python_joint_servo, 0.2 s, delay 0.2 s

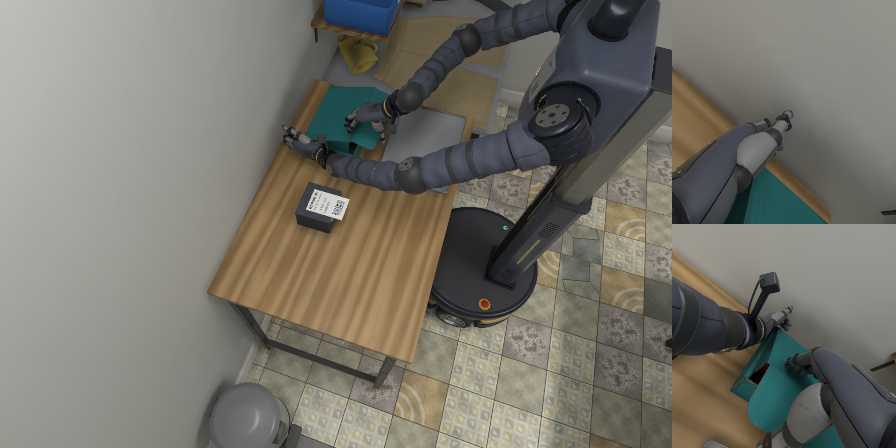R joints 52 3 -78 88 13 -86 75, 525 94 144, 5 0 -100, 100 4 5, 96, tips 15 -10 123, 21 105 124, 4 107 125, -12 107 122, -28 104 103. L joints 52 16 -89 33 59 21 113, 740 95 89, 43 -90 -13, -85 -44 28, 0, tips 64 -96 80, 23 -81 105, 5 -84 111, -13 -79 106, -32 -69 91. Torso joints 831. Base. Camera 258 923 1217, 19 -42 -89, -92 -39 -1
right.servo_j([0.907, 0.056, -1.355, 1.535, 0.224, -1.507, 1.309])
right.gripper.move(0.096)
right.move_thumb(0.015, -0.010, 0.123)
right.move_index(0.021, 0.105, 0.124)
right.move_middle(0.004, 0.107, 0.125)
right.move_ring(-0.012, 0.107, 0.122)
right.move_little(-0.028, 0.104, 0.103)
left.servo_j([0.907, 0.277, -1.558, 0.579, 1.035, 0.363, 1.974])
left.gripper.move(0.000)
left.move_thumb(0.064, -0.096, 0.080)
left.move_index(0.023, -0.081, 0.105)
left.move_middle(0.005, -0.084, 0.111)
left.move_ring(-0.013, -0.079, 0.106)
left.move_little(-0.032, -0.069, 0.091)
torso.move(0.831)
base.move(0.000, 0.000, 0.000)

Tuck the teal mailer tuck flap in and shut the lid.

right.servo_j([0.879, 0.070, -1.400, 1.572, 0.122, -1.496, 1.364])
right.move_thumb(0.015, -0.011, 0.123)
right.move_index(0.020, 0.107, 0.123)
right.move_middle(0.005, 0.106, 0.126)
right.move_little(-0.028, 0.105, 0.102)
left.servo_j([0.907, 0.278, -1.557, 0.581, 1.035, 0.363, 1.973])
left.move_thumb(0.064, -0.095, 0.080)
left.move_index(0.023, -0.080, 0.105)
left.move_ring(-0.013, -0.079, 0.107)
left.move_little(-0.032, -0.068, 0.092)
